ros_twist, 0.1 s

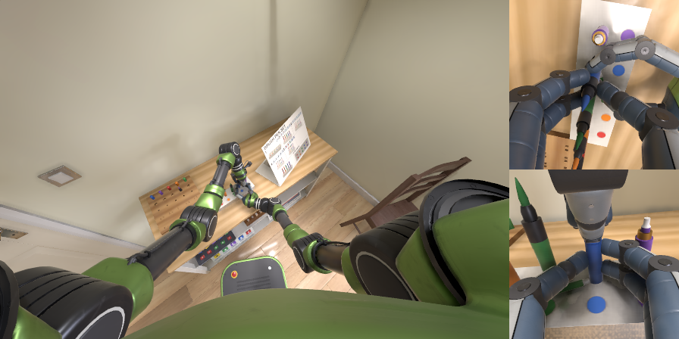R 565 7 65, 88 46 -10, 46 -89 0, 8, tips 0 -12 145, 12 13 146, -12 12 145. L 566 7 109, 10 7 -99, -85 -51 -13, 6, tips 0 11 145, 12 -13 147, -12 -11 146. Base. Camera 104 -11 939, 53 -8 -84, -15 -99 0

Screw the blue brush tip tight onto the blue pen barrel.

right_twist: {linear: {x: 0.000, y: 0.000, z: 0.000}, angular: {x: 0.00, y: 0.00, z: 0.00}}
right_gripper: {position: 0.000}
right_thumb: {thumb_x: 0.000, thumb_y: 0.000, thumb_z: 0.000}
right_index: {index_x: 0.000, index_y: 0.000, index_z: 0.000}
right_middle: {middle_x: 0.000, middle_y: 0.000, middle_z: 0.000}
left_twist: {linear: {x: 0.015, y: 0.006, z: 0.002}, angular: {x: -0.01, y: 0.03, z: 0.49}}
left_gripper: {position: 0.010}
left_thumb: {thumb_x: 0.000, thumb_y: 0.016, thumb_z: 0.002}
left_index: {index_x: 0.000, index_y: -0.020, index_z: 0.002}
left_middle: {middle_x: 0.000, middle_y: -0.017, middle_z: 0.001}
cmd_vel: {linear: {x: 0.000, y: 0.000}, angular: {z: 0.00}}
